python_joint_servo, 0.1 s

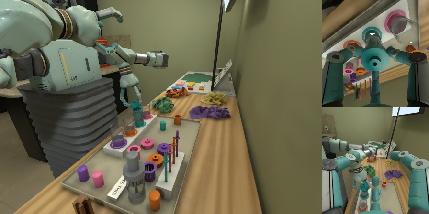R joints 69 58 -40 119 -49 53 -121, 399 -104 474, 0 100 0, 92 0 -39, 72, tips 0 -44 146, 38 22 147, -38 22 146. L joints 83 23 -80 140 -152 134 154, 354 74 155, 24 0 -97, 0 100 0, 53, tips 0 33 145, 30 -17 146, -30 -17 146. Torso joints 403. Base. Camera 739 -537 431, -35 85 -39, 93 37 -2
right.servo_j([1.204, 1.021, -0.702, 2.074, -0.848, 0.917, -2.112])
right.gripper.move(0.072)
right.move_thumb(0.000, -0.044, 0.146)
right.move_index(0.038, 0.022, 0.147)
right.move_middle(-0.038, 0.022, 0.146)
left.servo_j([1.445, 0.408, -1.398, 2.442, -2.646, 2.333, 2.681])
left.gripper.move(0.053)
left.move_thumb(0.000, 0.033, 0.145)
left.move_index(0.030, -0.017, 0.146)
left.move_middle(-0.030, -0.017, 0.146)
torso.move(0.403)
base.move(0.000, 0.000, 0.000)

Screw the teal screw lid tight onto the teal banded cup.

right.move_index(0.039, 0.022, 0.147)
left.servo_j([1.430, 0.406, -1.416, 2.440, -2.666, 2.323, 2.685])
left.gripper.move(0.038)
left.move_thumb(0.000, 0.012, 0.137)
left.move_index(0.002, -0.001, 0.132)
left.move_middle(-0.002, -0.002, 0.132)
